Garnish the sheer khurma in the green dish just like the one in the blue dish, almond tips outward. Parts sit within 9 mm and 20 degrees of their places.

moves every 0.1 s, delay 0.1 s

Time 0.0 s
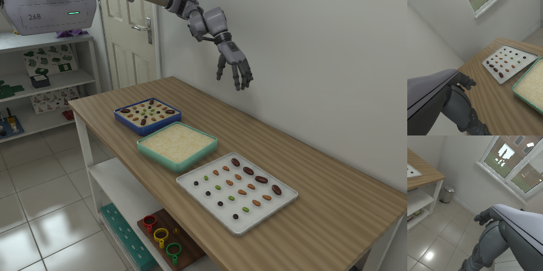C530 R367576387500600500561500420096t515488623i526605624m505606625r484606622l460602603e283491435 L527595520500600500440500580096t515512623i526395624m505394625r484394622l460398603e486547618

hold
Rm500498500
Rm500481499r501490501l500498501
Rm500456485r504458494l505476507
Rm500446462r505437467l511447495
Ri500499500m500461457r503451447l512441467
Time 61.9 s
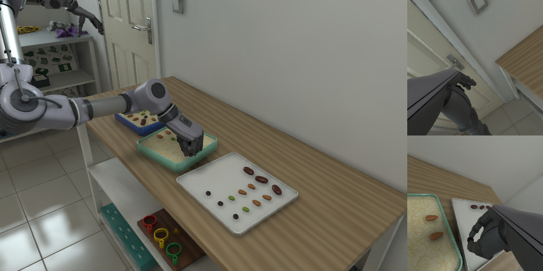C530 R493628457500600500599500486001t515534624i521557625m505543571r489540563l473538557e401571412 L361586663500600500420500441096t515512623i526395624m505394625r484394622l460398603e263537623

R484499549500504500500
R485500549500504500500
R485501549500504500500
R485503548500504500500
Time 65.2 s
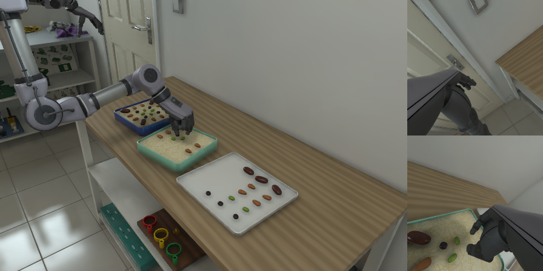C530 R487629484500600500599500486009t515529624i522564626m505543574r489540566l473537559e391593451 L362586663500600500420500441096t515512623i526395624m505394625r484394622l460398603e263537623

R524498446500486500500
R524500444500486500500
R524500445501486500500
R524500446501486500500
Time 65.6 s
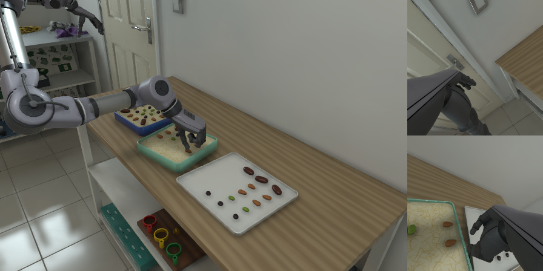C530 R497628462500600500600500506009t515529624i522564626m505543574r489540566l473537559e402576418 L362586663500600500420500441096t515512623i526395624m505394625r484394622l460398603e263537623

R524500446500486500500
R524500447500486500500
R524501446500486500500
R523502449500488500500
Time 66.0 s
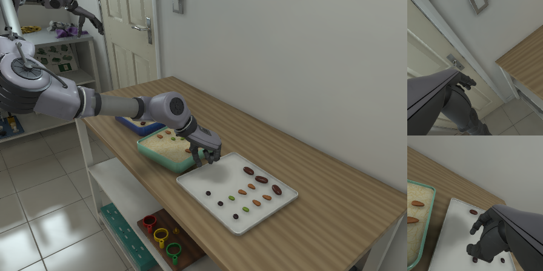C530 R506628439499600500596501527009t515529624i522564626m505543574r489540566l473537559e412553402 L361586663500600500420500441096t515512623i526395624m505394625r484394622l460398603e263537623

R521505453500489500500
R519510459500489500500
R516515466500490500500
R509514480500493500500
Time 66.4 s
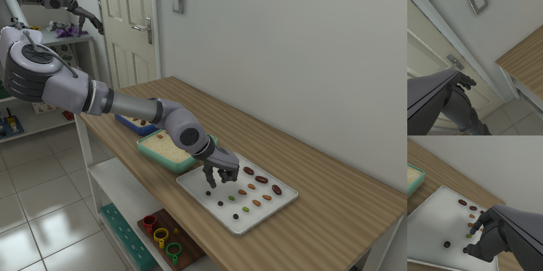C530 R515631420499600500591501542009t515529624i522564626m505543574r489540566l473537559e420547402 L362586663500600500420500441096t515512623i526395624m505394625r484394622l460398603e263537623

hold
hold
hold
R499516501500502500500
